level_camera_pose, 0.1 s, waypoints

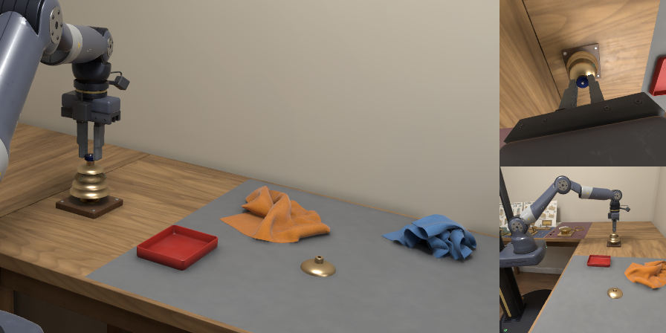R -291 482 1473, 0 100 0, 94 0 -33, 23. Base. Camera 1403, 2 31 95, 100 -8 0
R427621618500600500594500467023 B500500500

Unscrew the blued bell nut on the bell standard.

R427621618500600500594500466034
